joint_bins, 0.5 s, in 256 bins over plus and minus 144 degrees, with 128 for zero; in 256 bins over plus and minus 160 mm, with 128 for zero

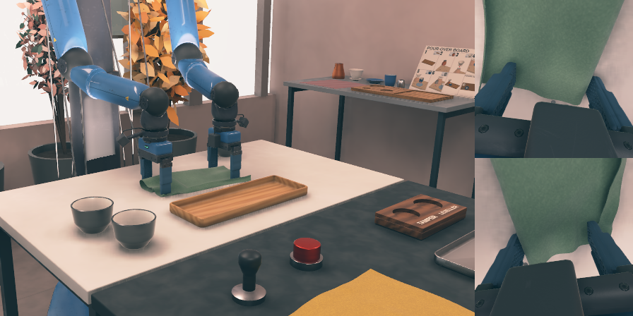R joints -13 10 74 0 -84 -76, 485 -124 853, 1 0 -100, 100 -1 1, 83. L joints -15 13 71 0 -83 -75, 492 102 853, 0 0 -100, -100 1 0, 94. Torso joints 830. Base. Camera 1643 -837 1316, -73 63 -27, 65 76 2

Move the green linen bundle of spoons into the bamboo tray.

128 128 128 128 128 128 108 128 128 128 128 128 128 146 128 128 128 128
